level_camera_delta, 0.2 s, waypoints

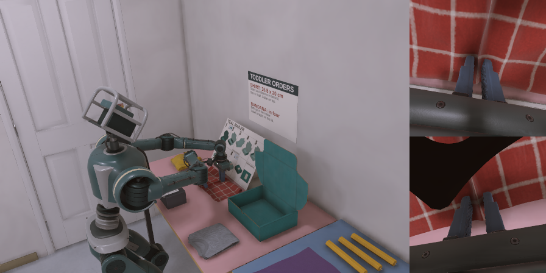R -80 1038 1659, 29 95 13, 42 0 -91, 18. L 21 1039 1712, -1 100 -1, -43 0 90, 12. Base. Camera 1055, -3 41 91, 100 8 0

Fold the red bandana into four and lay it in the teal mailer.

R500504500501499500509 L500504500500499500515 B500500500
